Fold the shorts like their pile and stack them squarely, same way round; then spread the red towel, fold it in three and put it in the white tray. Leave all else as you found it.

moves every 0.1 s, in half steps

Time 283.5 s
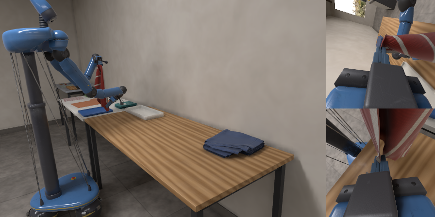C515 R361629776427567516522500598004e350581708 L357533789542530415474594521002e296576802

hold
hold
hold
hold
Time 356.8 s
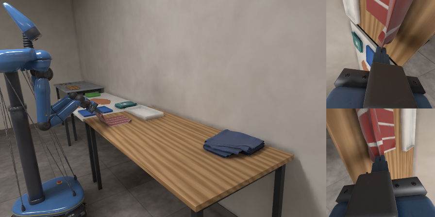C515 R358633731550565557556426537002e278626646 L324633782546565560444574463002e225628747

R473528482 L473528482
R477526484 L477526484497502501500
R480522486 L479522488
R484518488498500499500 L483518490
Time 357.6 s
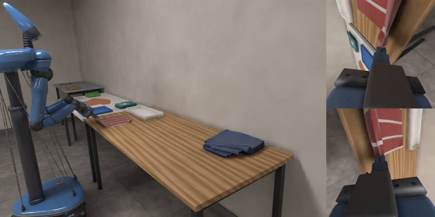C515 R351641726550566556555426537002e270623636 L317642777547565559444574463002e213626748

R498502499
hold
hold
hold
R493502496 L493502496499500497500
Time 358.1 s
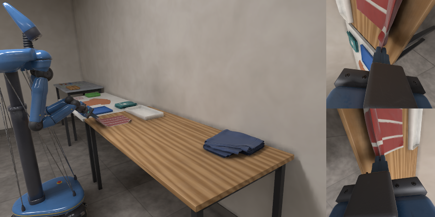C515 R351642726550566556555426537002e270623636 L317642777547565559444574463002e213626748

R484504491 L484506491499502497500
R478506490500502500500 L476508489498504499500
R475510488498502499500 L475508488497504498500
R473510487 L475508488497504498500
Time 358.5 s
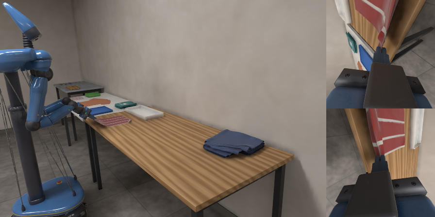C515 R347643724551566555556426537002e268621631 L313643775549566557444574463002e207625749

R473510487 L475510488497504498500
R479508488 L476508489
R484506491 L482506492498502499500
R491504495
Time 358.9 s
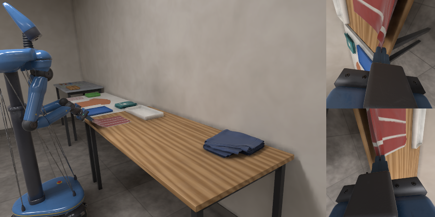C515 R341645721551566555556426537002e266619625 L307645772551566554444574463002e200623751

L498500499
R500500500 L500500500
hold
hold
hold
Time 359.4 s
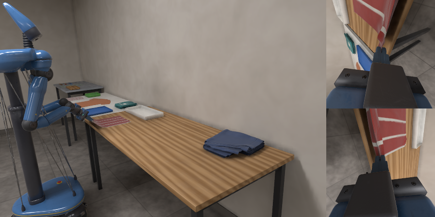C515 R341645721551566555556426537002e266618624 L307645772551566554444574463002e200623751

R503500502498502499500 L503500502
R509500505497502501500 L508500507499500502500
R513500510497500505500 L515500511496500502500
R518502513496500507500 L520502514495500504500
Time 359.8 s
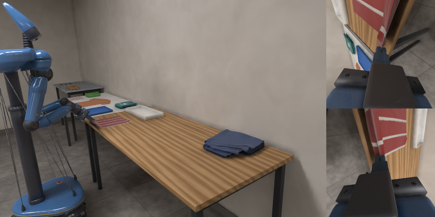C515 R343645723550568554557427538002e267620627 L309645774551568554443573462002e202623749

R523502516496502507500 L523502516496502507500
R525502517493502508500 L527502518495502509500
R527502518493502508500 L528502519495500509500
R528502519495500509500 L530502520495500509500
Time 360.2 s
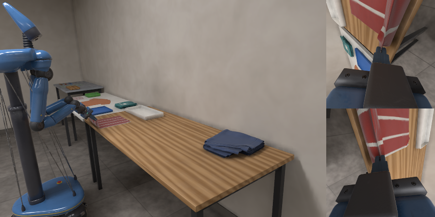C515 R348646726547572550562432540002e272624637 L315646778547572551438568460002e211626747

R528504519494500510500 L530502520492502509500
R528504519492502509500 L527502520492502509500
R527506518492502509500 L527506520494500510500
R527508518494502510500 L528508519494500510500
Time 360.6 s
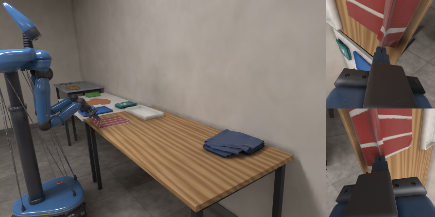C515 R354647730542577547566438542002e280627647 L321647782543578547434562458002e222627746

R528510519494500510500 L528508519494502510500
R527510518492500509500 L528510519494502510500
R526512515492502509500 L528512519494500510500
R526514515494502510500 L527514518494500510500
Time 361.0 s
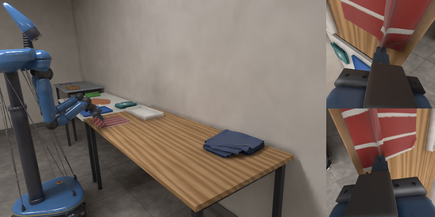C515 R360649734536583543571446545002e288628656 L327649786536583543428554456002e233628748

R523514516493500512500 L525514517494500510500
R522516515493500512500 L524514514492500509500
R523518513494500510500 L523516513492500509500
R521518512494500510500 L520518514494500510500
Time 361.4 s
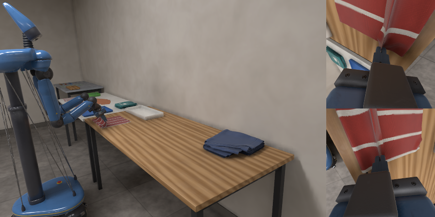C515 R366654738528588538576456547002e295627663 L334653790529588537424545453002e243627750

R515516511493500508500 L516518512494500510500
R511514509494500506500 L513516510495500509500
R509510505497500505500 L510512506497500505500
R507506504498500503500 L507506504498500503500
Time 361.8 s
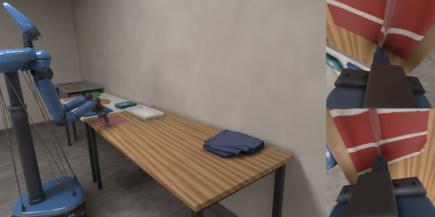C515 R369657740524591534578461549002e300626667 L337657792523591534421539452002e249625752

L503502502
hold
R500500500
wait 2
R500500500500500500538 L500500500500500500538
hold
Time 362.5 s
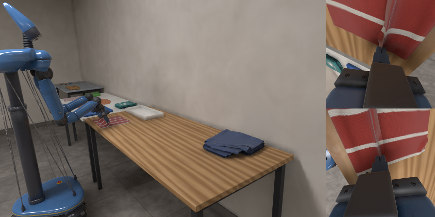C515 R370657740523591534579462549002e300626668 L338657792523591534421538451002e250625752

hold
hold
hold
hold
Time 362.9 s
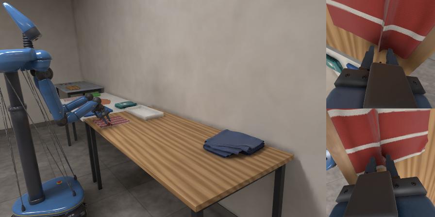C515 R369657740523591534579462549035e300626668 L337657792523591534421538451040e250625752

hold
hold
R500496500 L500498500
R500488500498502499500 L500488500498502499500
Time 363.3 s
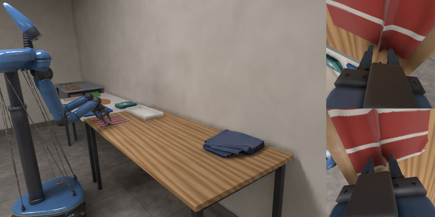C515 R369657740523591534579462549040e300626668 L337657792523591534421538451040e250625752

R502478501497502498500 L502478501495504497500
R503468502495502497500 L502468504493504496500
R505462503495504497500 L503462502491504495500
R505460503493504496500 L505460503491504495500
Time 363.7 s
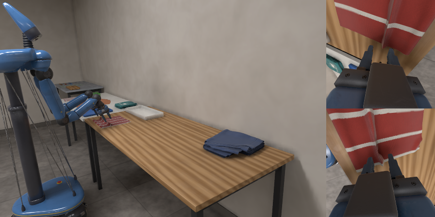C515 R370651741525592530579462548040e302626670 L338651793526592528421538452040e251625754

R505462503493502496500 L504462505491504495500
R503466502495502497500 L503468502493502496500
R501474503497502498500 L503474502495502497500
R502484501 L502484501497502498500
